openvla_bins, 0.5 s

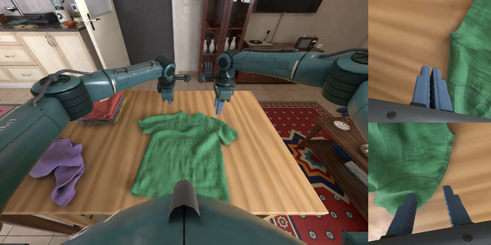R 150 -64 607, -1 71 71, 0 -71 71, 40. L -68 -109 669, 0 42 91, 0 91 -42, 3. Base. Head 0 45. Camera 1279, 0 -71 -71

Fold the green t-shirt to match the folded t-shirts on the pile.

119 139 116 130 117 117 106 122 130 123 124 136 140 96 128 128 128 128 128
